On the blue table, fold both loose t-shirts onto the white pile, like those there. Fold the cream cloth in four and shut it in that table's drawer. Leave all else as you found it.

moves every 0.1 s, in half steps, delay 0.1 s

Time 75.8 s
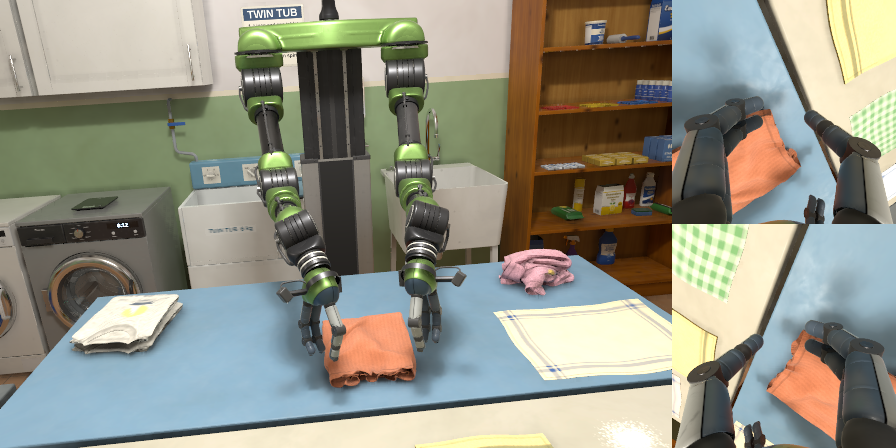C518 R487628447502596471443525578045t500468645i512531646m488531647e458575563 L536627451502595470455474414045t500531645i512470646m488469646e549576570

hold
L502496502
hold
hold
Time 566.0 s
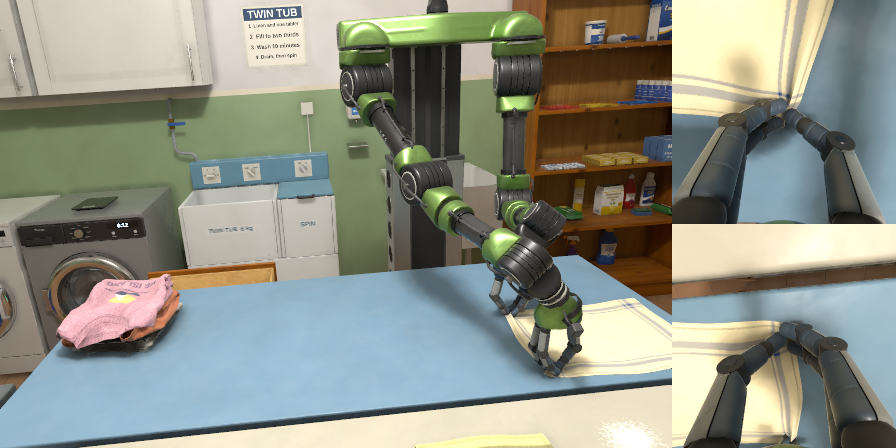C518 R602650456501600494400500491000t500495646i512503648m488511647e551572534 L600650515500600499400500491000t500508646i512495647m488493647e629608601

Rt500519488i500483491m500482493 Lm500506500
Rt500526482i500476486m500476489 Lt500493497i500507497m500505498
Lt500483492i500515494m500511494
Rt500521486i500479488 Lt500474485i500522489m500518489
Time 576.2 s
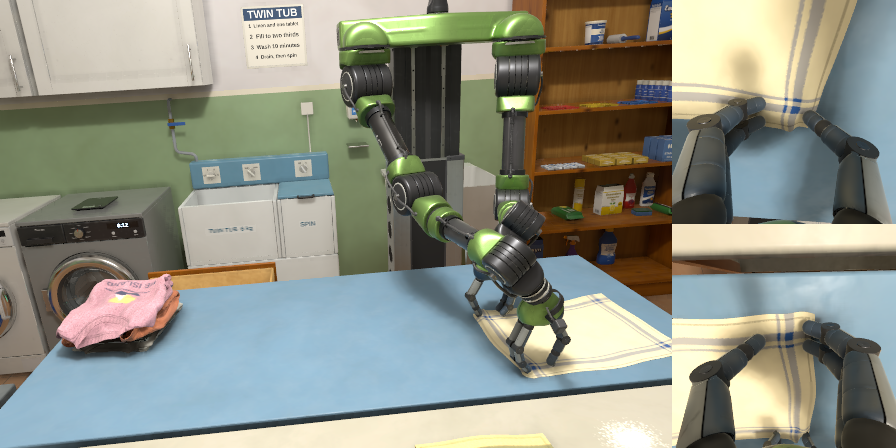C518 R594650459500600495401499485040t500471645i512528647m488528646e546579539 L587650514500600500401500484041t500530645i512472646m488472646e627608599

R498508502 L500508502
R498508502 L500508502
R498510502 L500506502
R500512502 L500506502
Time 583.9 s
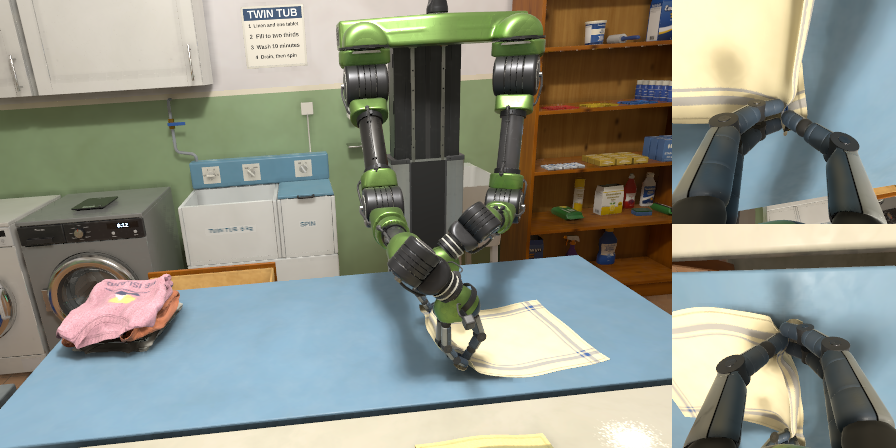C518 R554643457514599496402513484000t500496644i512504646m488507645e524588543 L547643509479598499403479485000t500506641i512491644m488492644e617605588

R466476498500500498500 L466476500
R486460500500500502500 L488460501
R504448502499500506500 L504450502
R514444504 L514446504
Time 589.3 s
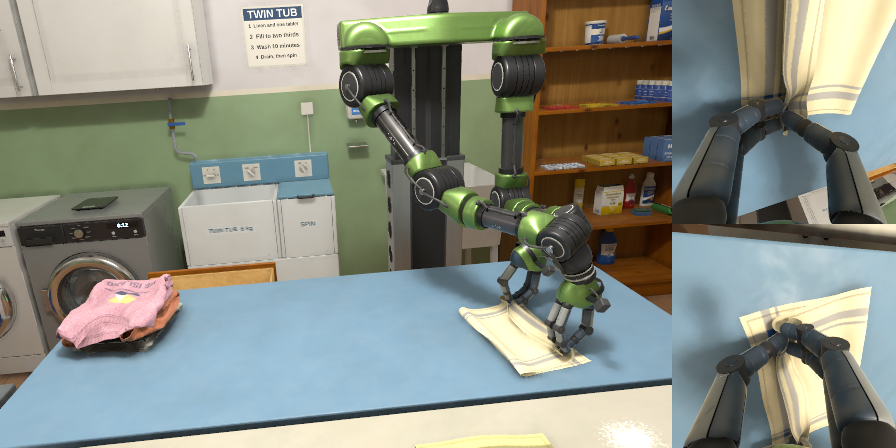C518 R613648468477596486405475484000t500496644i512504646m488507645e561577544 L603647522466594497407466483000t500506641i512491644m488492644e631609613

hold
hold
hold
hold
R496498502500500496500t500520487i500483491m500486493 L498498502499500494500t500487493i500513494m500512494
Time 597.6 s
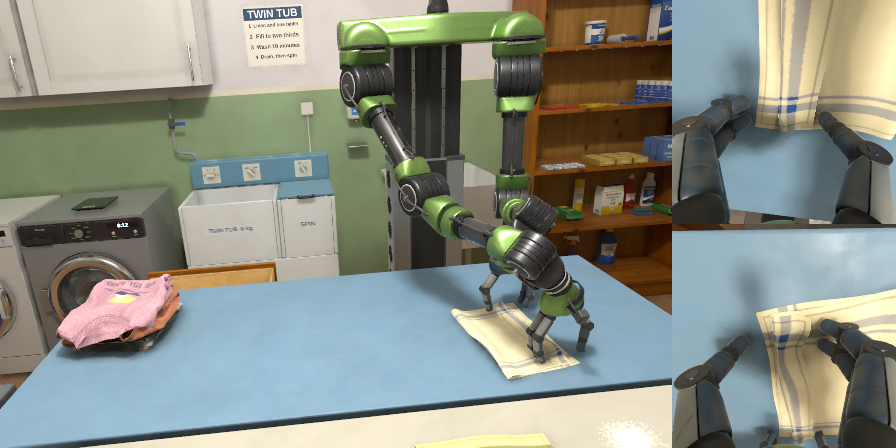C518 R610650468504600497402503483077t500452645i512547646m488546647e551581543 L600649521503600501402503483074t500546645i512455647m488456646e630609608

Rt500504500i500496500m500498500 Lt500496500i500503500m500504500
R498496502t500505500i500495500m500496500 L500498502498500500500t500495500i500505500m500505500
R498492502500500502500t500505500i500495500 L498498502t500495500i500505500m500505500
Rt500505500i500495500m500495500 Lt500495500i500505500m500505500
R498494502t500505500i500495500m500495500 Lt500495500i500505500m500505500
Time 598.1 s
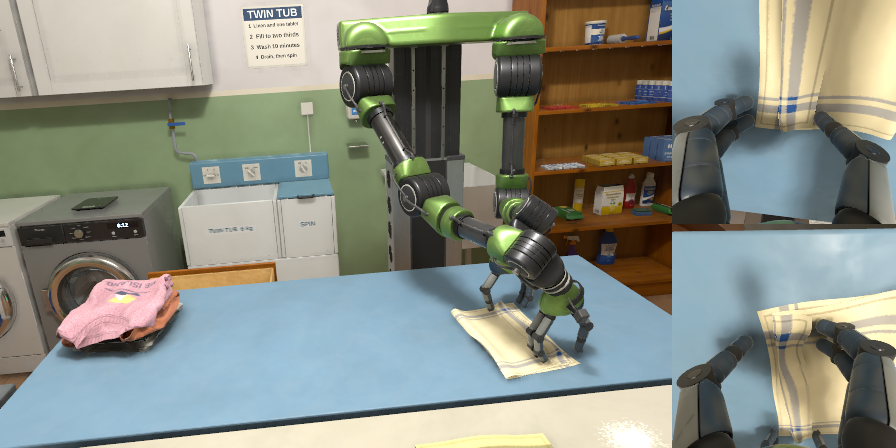C518 R609649468503600497402503483068t500457645i512542646m488543647e551581544 L600649521503600500402503483064t500541645i512460647m488461646e630609608

Rt500505500i500495500m500495500 Lt500495500i500505500m500505500
Rt500505500i500495500m500495500 Lt500495500i500505500m500505500
Rt500505500i500495500m500495500 Lt500495500i500505500m500505500
R498498502t500505500i500495500m500495500 L498500502t500495500i500505500m500505500
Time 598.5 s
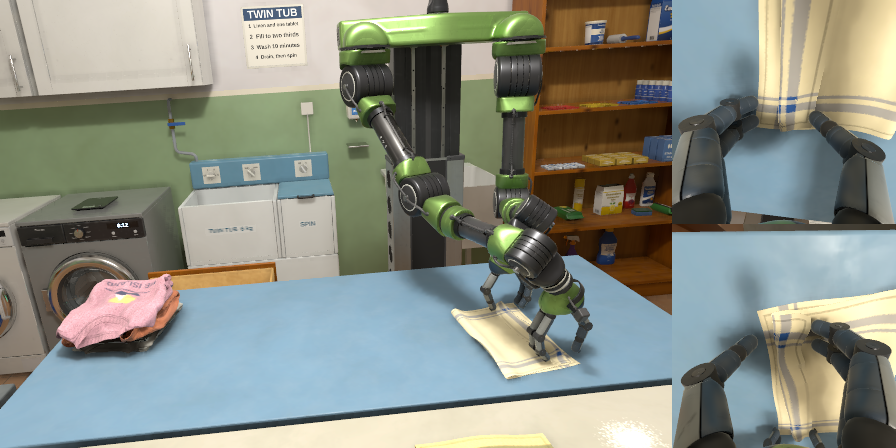C518 R609649468503600497402503483056t500463645i512536647m488537647e551581543 L600649521503600500402503483053t500535645i512465647m488466646e630609608

Rt500505500i500495500m500495500 Lt500495500i500505500m500505500
R496500502t500505500i500495500m500495500 Lt500495500i500505500m500505500
Rt500505500i500495500m500494500 Lt500495500i500505500m500505500
Rt500505500i500495500m500494500 Lt500495500i500505500m500505500
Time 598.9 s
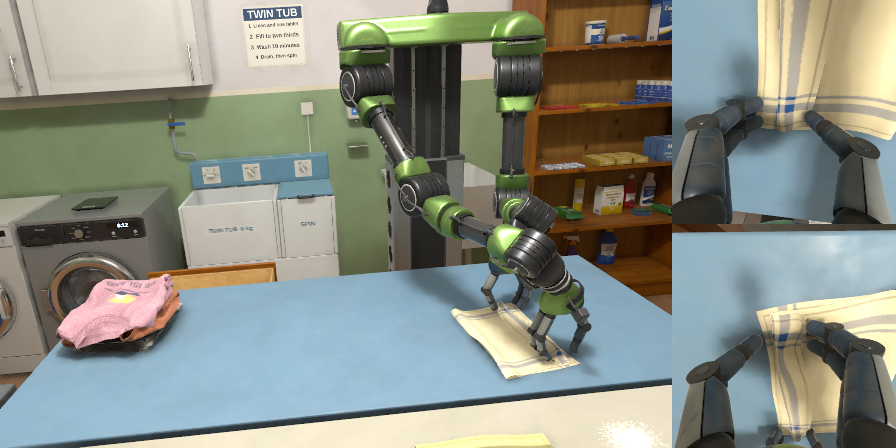C518 R609649468503600497402503483045t500469645i512531647m488531647e551581543 L599649521503600500402503483041t500530645i512471647m488472646e630609608

Rt500505500i500495500m500494500 Lt500495500i500505500m500504500
Rt500505500i500495500m500494500 Lt500495500i500505500m500504500
R498498502t500505500i500495500m500494500 L498500502t500495500i500505500m500504500
Rt500505500i500495500m500494500 Lt500495500i500505500m500504500
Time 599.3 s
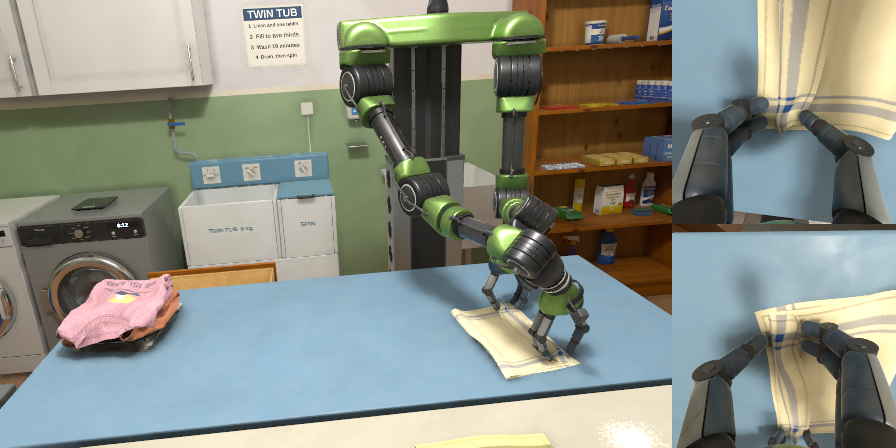C518 R609649468503600497402503483033t500474645i512525647m488524647e551581543 L599649521503600500402503483030t500524645i512476647m488476646e630609608

Rt500505500i500495500m500494500 Lt500495500i500505500m500504500
Rt500505500i500495500m500494500 L498498502t500495500i500505500m500504500
R498498502t500505500i500495500m500494500 Lt500495500i500505500m500504500
Rt500505500i500495500m500494500 L498498502t500495500i500505500m500504500
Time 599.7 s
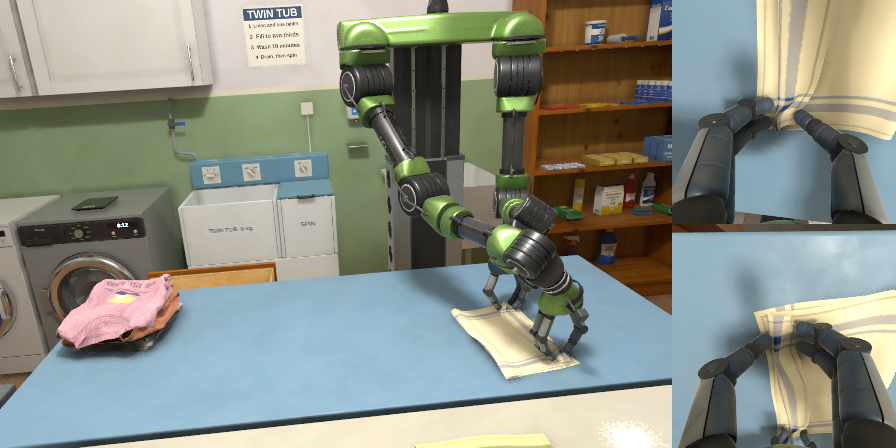C518 R609649468503600497402503483021t500480645i512520647m488518647e551581543 L599649521503600500402503483020t500518645i512482647m488481646e630609608

Rt500505500i500495500m500494500 Lt500495500i500505500m500504500
Rt500505500i500495500m500494500 L498500502t500495500i500505500m500504500
Rt500505500i500495500m500494500 Lt500495500i500505500m500504500
R498498504t500505500i500495500m500494499 Lt500495500i500505500m500504500
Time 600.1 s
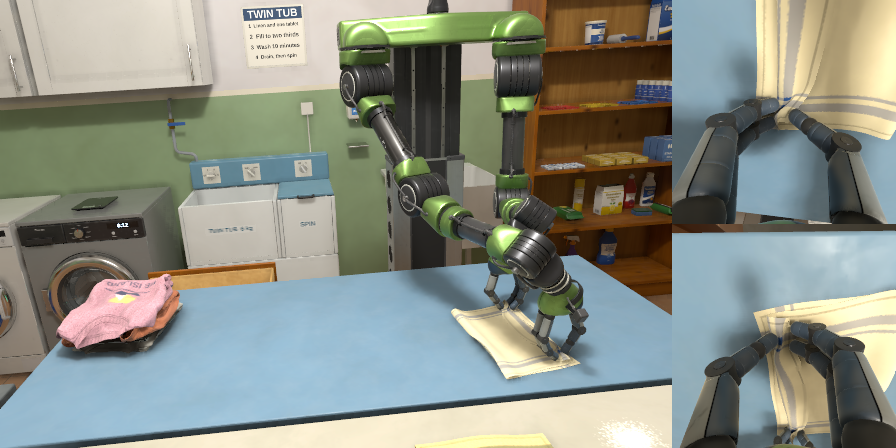C518 R609649468503600497402503483009t500486645i512514647m488511647e551581543 L599650521503600500402503483009t500512645i512488647m488485646e630609608

Rt500505500i500495500m500494499 Lt500495500i500505500m500504500
Rt500505500i500495500m500494500 Lt500495500i500505500m500504500
R498500502t500505500i500495500m500495500 Lt500495500i500505500m500504500
Rt500505500i500494500m500495500 Lt500495500i500505500m500505500
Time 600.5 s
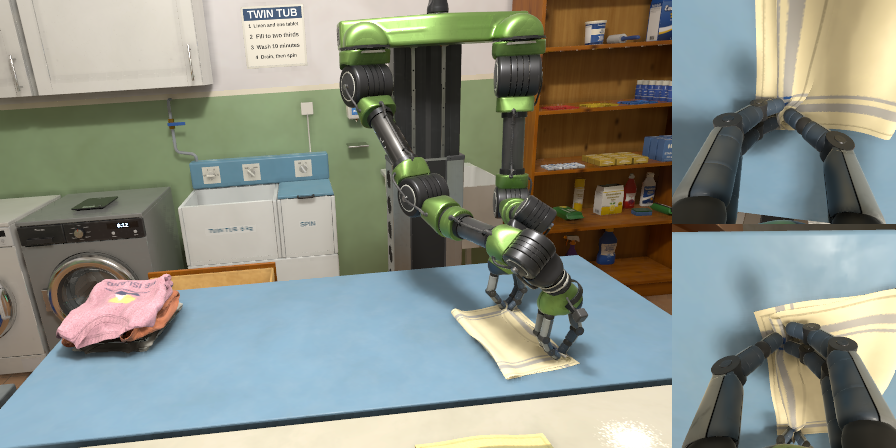C518 R608649468503600496402503483000t500491646i512510647m488505647e551582544 L599650521503600500402503483000t500507646i512493647m488489647e630609608

Rt500506500i500494500m500495500 Lt500495500i500506500m500505500
Rt500502499i500493499m500495499 Lt500494499i500507499m500506500
Ri500492499 Lt500498499m500507500
Rt500513494i500490495m500490495 Li500505498m500508499
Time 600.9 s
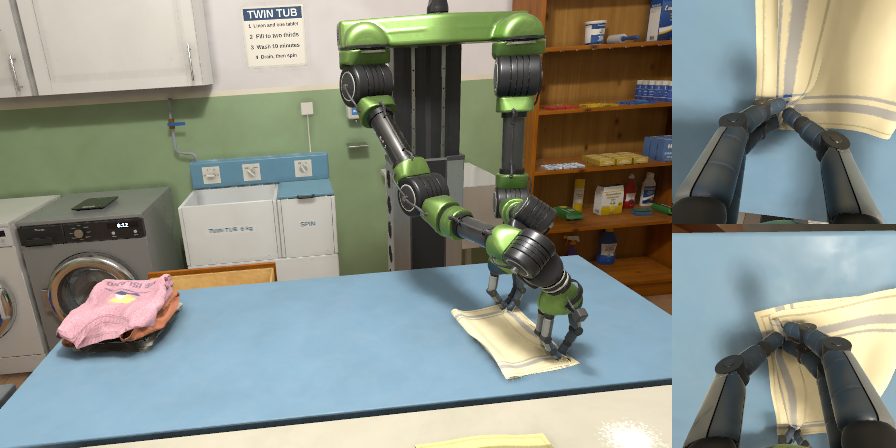C518 R608649468503600496402503483000t500490647i512507648m488504648e551581543 L599649521503600500402503483000t500507647i512494649m488491648e630609608

Rt500524488i500484491m500483491 Lm500509498
Rt500532481i500478487m500476486 Lt500486494i500511495m500509495
Lt500476487i500518490m500515491
Lt500468480i500525486m500522487
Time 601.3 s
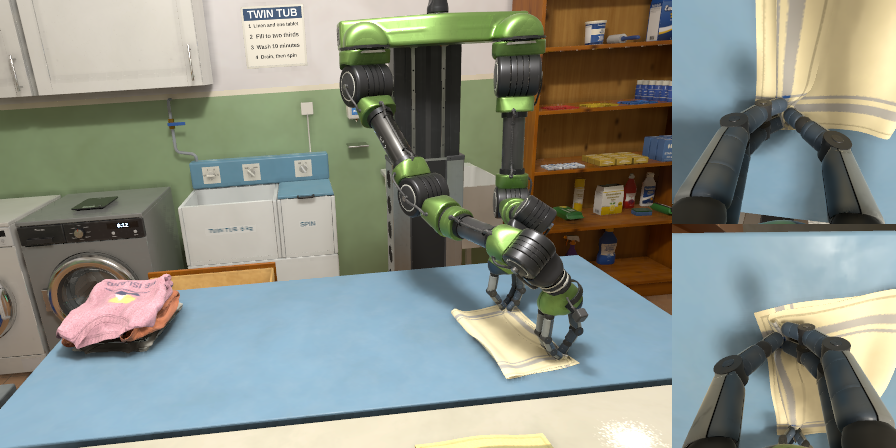C518 R608649468503600496402503483000t500493646i512505647m488502647e551581543 L599649521503600500402503483000t500507647i512495648m488494647e630609608

Lt500470481m500522488
hold
Li500523487
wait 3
R498496502 L498496502
R498492502 L496490502
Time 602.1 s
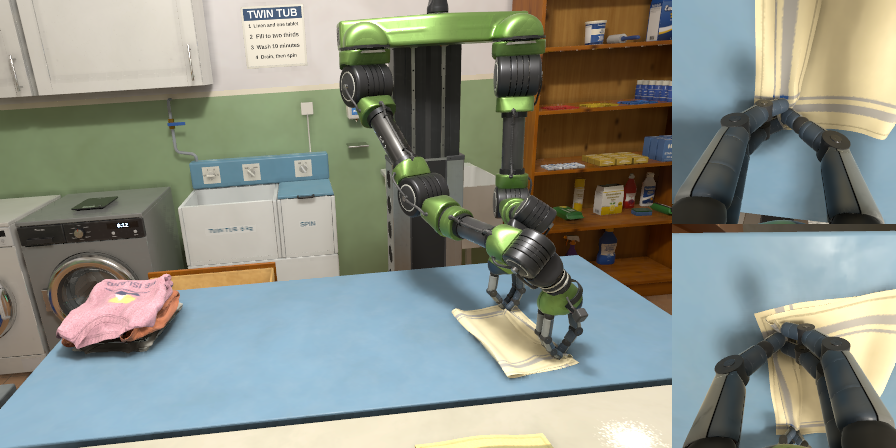C518 R608649468503600497402503483000t500493646i512505647m488502647e551581543 L599649521503600500402503483000t500505646i512497647m488496647e630609608

R496486502 L496484502
R494478501498498500500 L494478501
R494474503 L494474501498500502500
R494472503 L494472501
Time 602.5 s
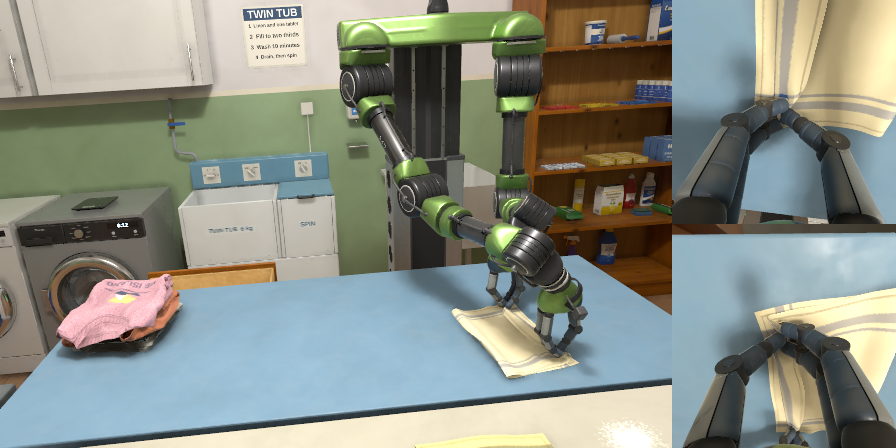C518 R608647468503600496402503482000t500493646i512505647m488502647e550582544 L598647521503600500402503483000t500505646i512497647m488496646e630609607

R494476501 L494476501
R494478501 L494478501
R496484502 L496484502
R498488502 L498488502
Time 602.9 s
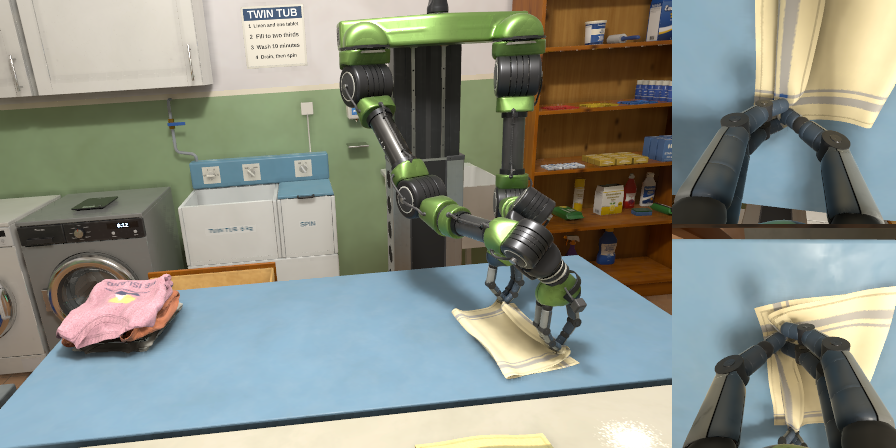C518 R607643468503600496402503482000t500493646i512505647m488502647e550583545 L598643521503600499402502483000t500505646i512497647m488496646e630609607

R498492502
hold
hold
L498498502
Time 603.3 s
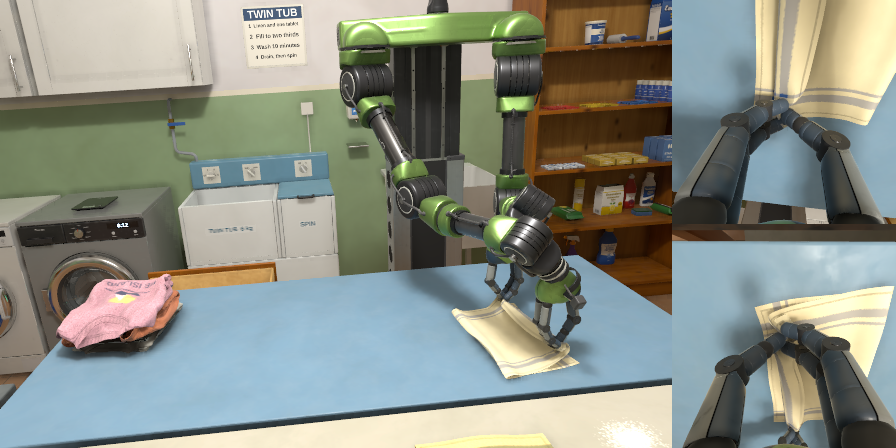C518 R607642468503600496402503482000t500493646i512505647m488502647e550583545 L597642521502600500402502483000t500505646i512497647m488496646e630609607

Rt500528483
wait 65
R498490502 L498492502
R494480501 L496484502
R490466501 L492472501
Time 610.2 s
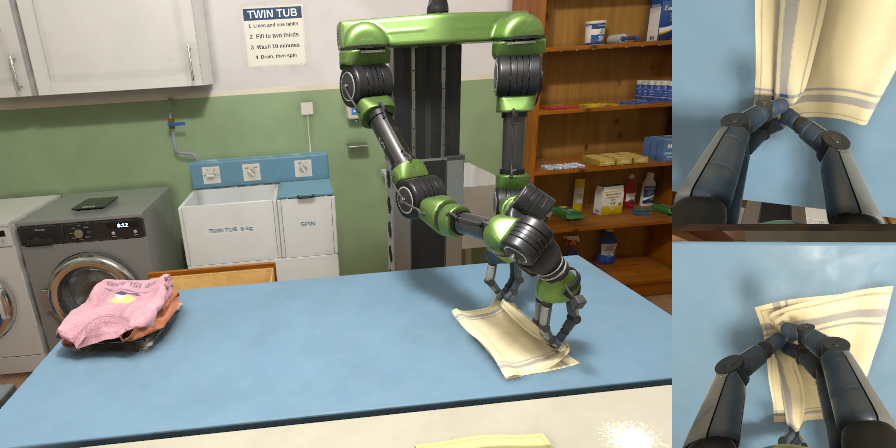C518 R607642468503600496402503482000t500493646i512505647m488502647e549583545 L597642521502600500402502483000t500505646i512497647m488496646e630609606

R484458502500502500500 L486464502502498500500
R480452502 L482460502
R478450500 L480458500
R474448499 L478456500
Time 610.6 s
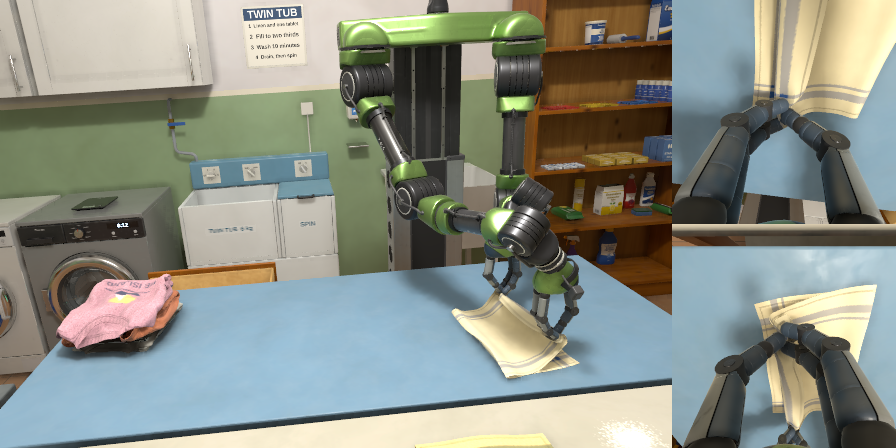C518 R604635468503600496402503482000t500493646i512505647m488502647e548584545 L595637521502600500402502482000t500505646i512497647m488496646e629609604

R472450499 L476456499500500498500
R468452499 L472458499
R466456500 L470458501
R462458500 L466460500
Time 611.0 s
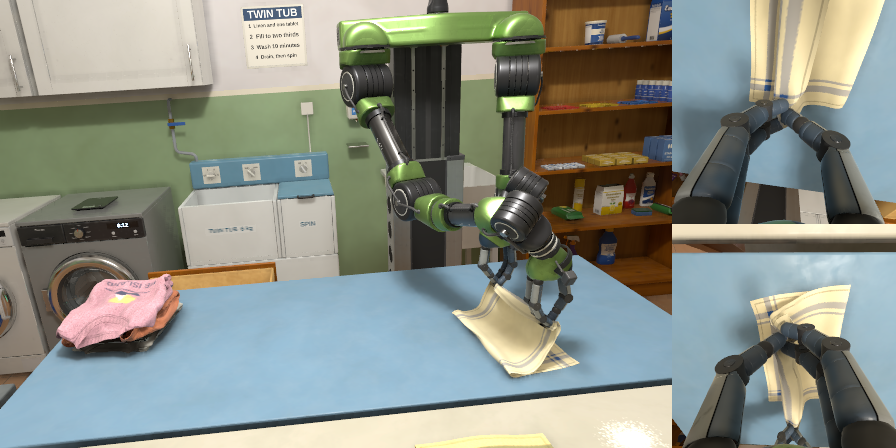C518 R600628467503600496402503483000t500493646i512505647m488502647e546585545 L591630521503600500402503482000t500505646i512497647m488496646e627608600

R460460500 L464462500
R458462497 L462464498
R456466497502500500500 L462466498
R454468497 L460468498
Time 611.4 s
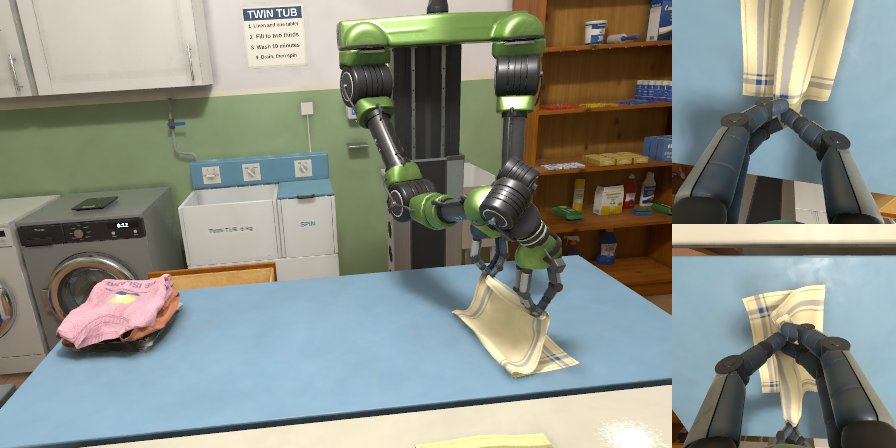C518 R594621467504600496402503482000t500493646i512505647m488502647e543585545 L586624520503600500402503482000t500505646i512497647m488496646e625607596

R454470499 L458470497
R452472499 L456472499
R450476499 L454474499
R450478499 L452478499
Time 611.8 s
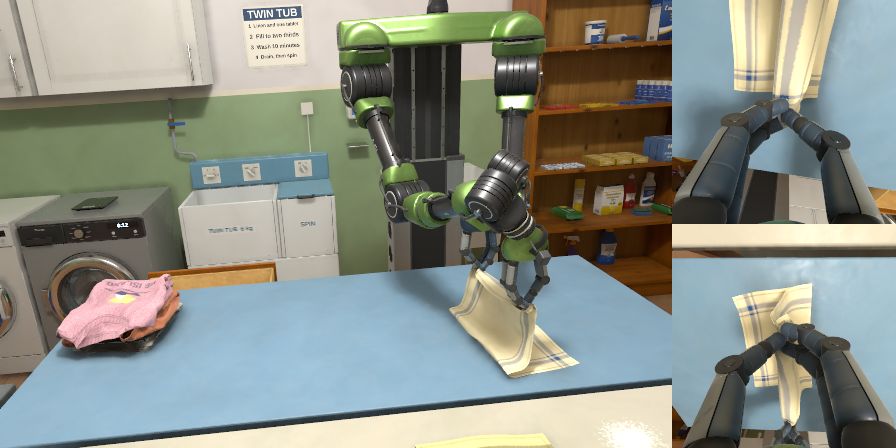C518 R586617466504600496402503483000t500493646i512505647m488502647e540586544 L579619520503600500402503482000t500505646i512497647m488496646e622606592

R448482498 L454480497
R454486499 L458484497
R460488498 L464488500
R470492499 L472490501
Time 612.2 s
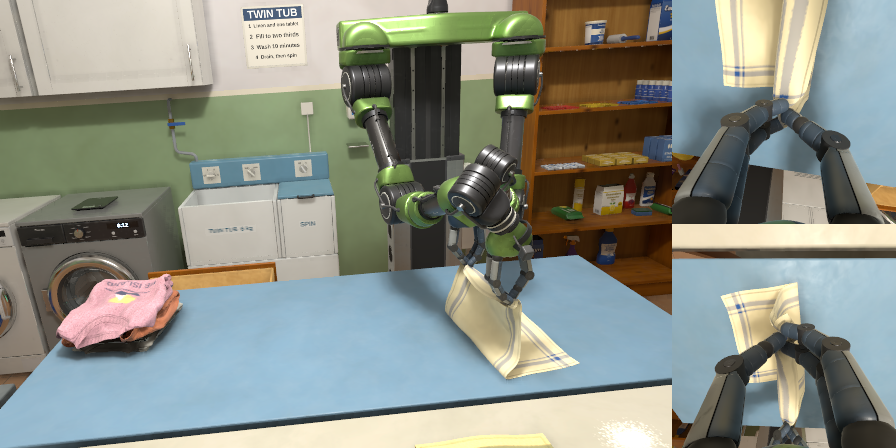C518 R578614465504600496402503483000t500493646i512505647m488502647e537586544 L572616519503600500402503482000t500505646i512497647m488496646e619605588

R478494500 L480494502
L488496501
hold
hold
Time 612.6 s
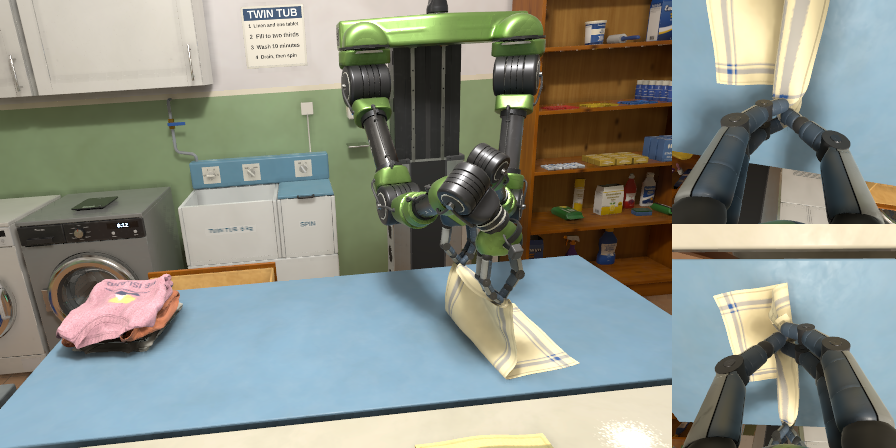C518 R575614465504600497402503483000t500493646i512505647m488502647e536586544 L569616519503600500402503482000t500505646i512497647m488496646e618605587

hold
hold
hold
hold
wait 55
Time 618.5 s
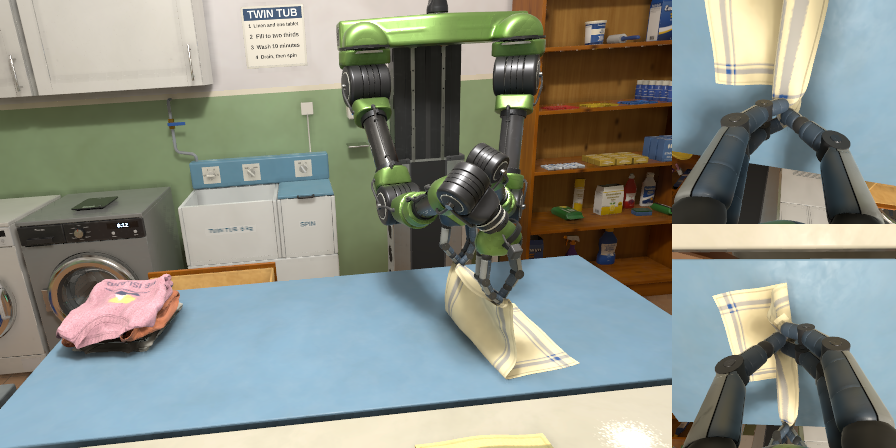C518 R575614465503600497402503483000t500493646i512505647m488502647e536586543 L568616519503600500402503482000t500505646i512497647m488496646e618604587

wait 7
R498492502 L500496502
R496486502 L498492502
R490478501 L494486503
R486472500 L492484503
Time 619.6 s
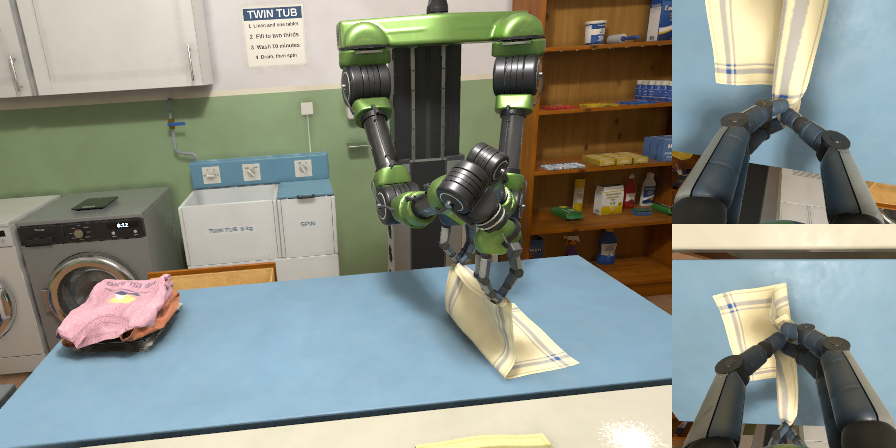C518 R574612465503600497402503483000t500493646i512505647m488502647e536586543 L568615519503600500402503482000t500505646i512497647m488496646e617604587

R480470500 L490484503500502500500
R478472500 L488486503
R472476499 L486490502
R470480499 L484494502
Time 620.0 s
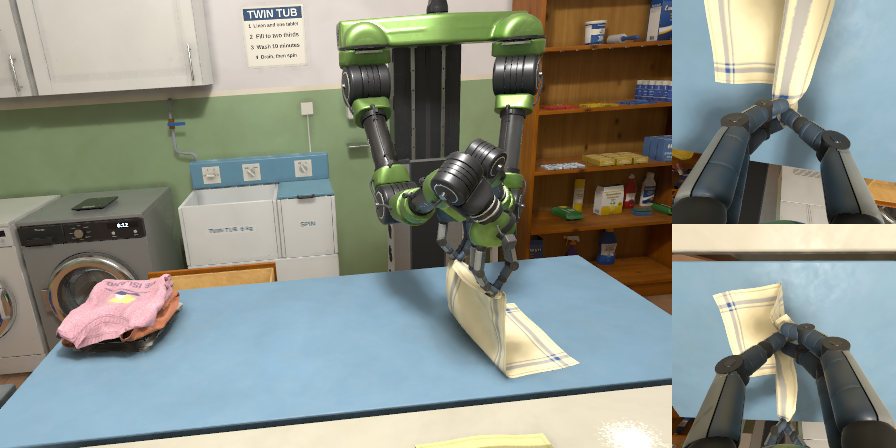C518 R571608465504600496402503482000t500493646i512505647m488502647e534585542 L566613519503600500402503483000t500505646i512497647m488496646e616604585

R472486499 L484498500500500502500
R476490499 L486500500
R480494500 L490500501
R484496500 L494500503
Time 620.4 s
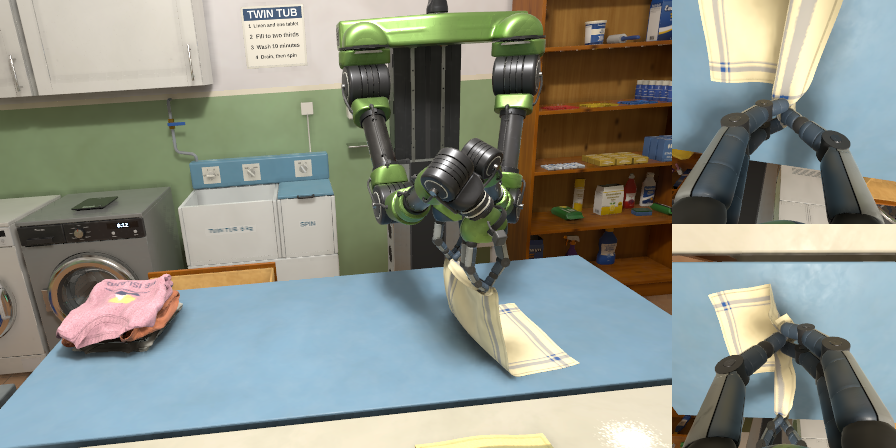C518 R566606464504600496402503482000t500493646i512505647m488502647e533585541 L564613518503600500402503483000t500505646i512497647m488496646e615603585

hold
hold
L500500502
hold
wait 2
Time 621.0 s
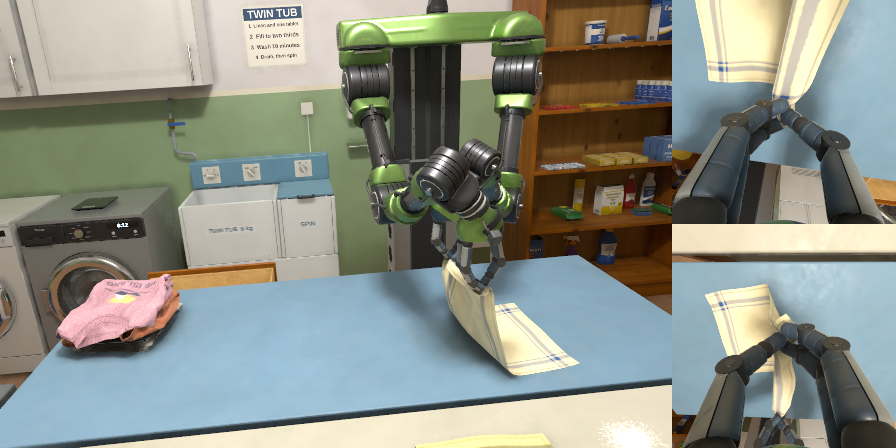C518 R565606464503600497402503482000t500493646i512505647m488502647e532585541 L563613518502600500402502483000t500505646i512497647m488496646e615603585

hold
hold
R502498502
L502498504
hold
R502498502
hold
L502500502
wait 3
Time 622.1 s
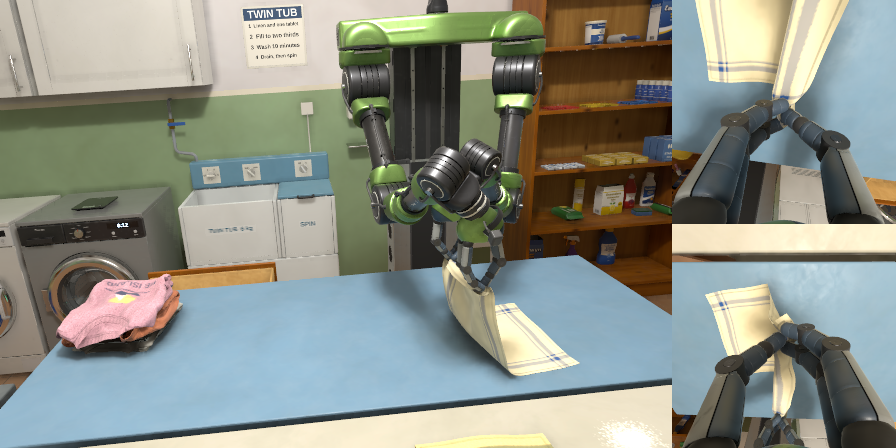C518 R565606464503600497402503482000t500493646i512505647m488502647e532585541 L563613518502600500402502483000t500505646i512497647m488496646e615603585

hold
hold
hold
hold
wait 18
